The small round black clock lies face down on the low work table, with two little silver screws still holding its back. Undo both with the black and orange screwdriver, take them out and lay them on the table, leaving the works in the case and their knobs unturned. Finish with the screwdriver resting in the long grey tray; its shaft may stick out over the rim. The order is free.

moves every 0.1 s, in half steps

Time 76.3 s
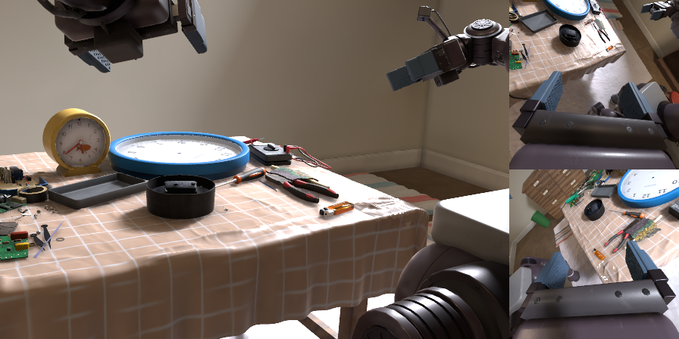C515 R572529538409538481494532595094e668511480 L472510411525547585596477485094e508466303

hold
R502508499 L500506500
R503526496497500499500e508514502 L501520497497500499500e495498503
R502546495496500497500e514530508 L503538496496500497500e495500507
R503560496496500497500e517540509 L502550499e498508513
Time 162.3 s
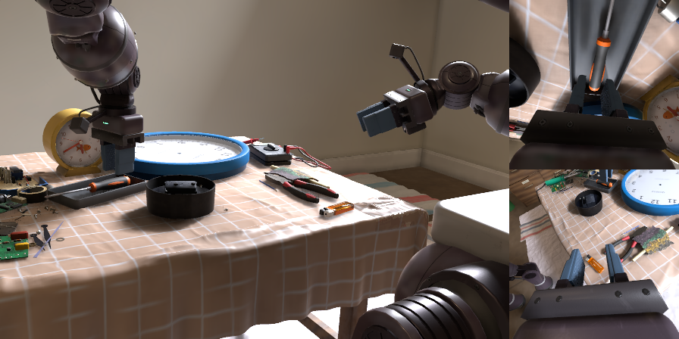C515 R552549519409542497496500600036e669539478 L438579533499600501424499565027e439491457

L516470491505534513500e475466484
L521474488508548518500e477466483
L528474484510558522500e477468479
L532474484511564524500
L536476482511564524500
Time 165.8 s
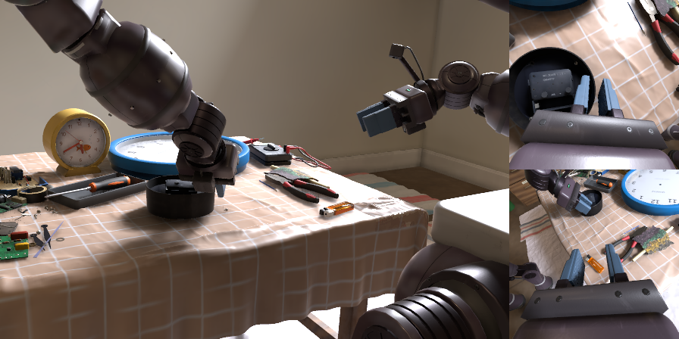C515 R552549519409542497496500600036e669539478 L486578511512570570598500483019e430487440

L499516498
L499516498
hold
L499516498
hold
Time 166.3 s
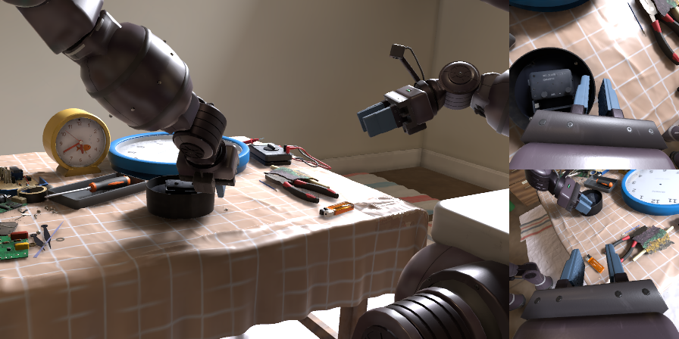C515 R552549519409542497496500600036e669539477 L486578511512570570598501483019e430488440

hold
L499508498
L499502498497500499482
L499500498
hold
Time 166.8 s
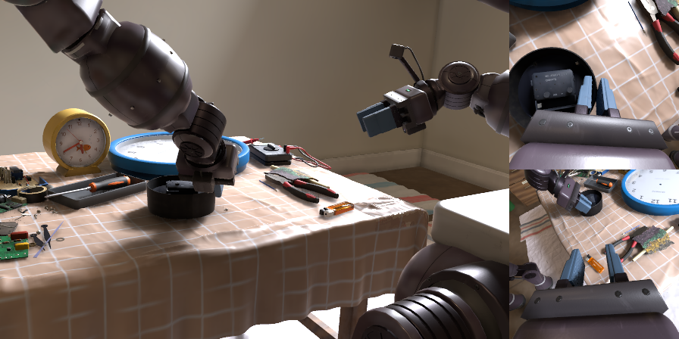C515 R552549519409542497496500600036e669539478 L486578511511571570598501483012e430487440

hold
hold
hold
hold
hold
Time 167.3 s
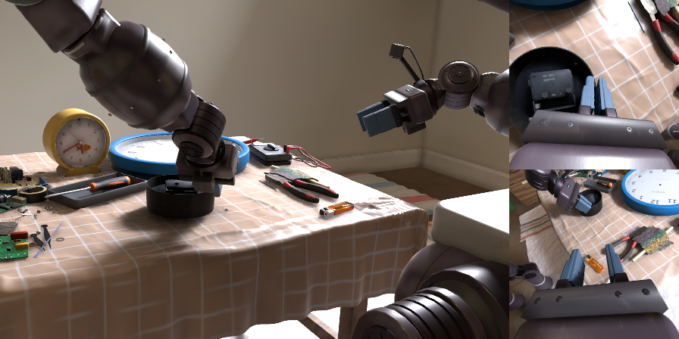C515 R552549519409542497496500600036e669539478 L486578511512571569598500483006e430487440

L498494501501496493500e497494499
L495488503499490487500
L490476506498484476500
L486468508498480467500
L482464505498478464500
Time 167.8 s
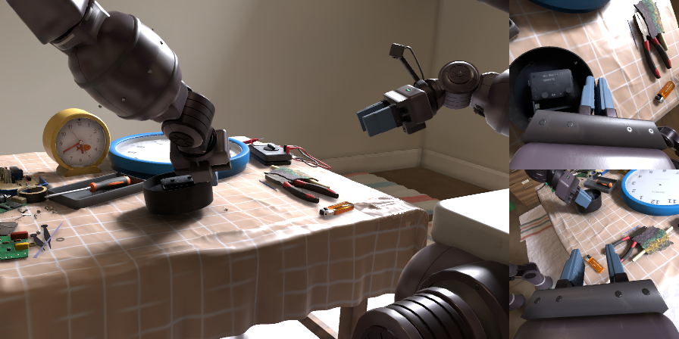C515 R552549519409542497496500600036e669539478 L484573512518569570598480495006e428485436

L481466506498478464500
L479468507497478465500
L477470508497478465500
L476472506498478464500
L473474506498478464500
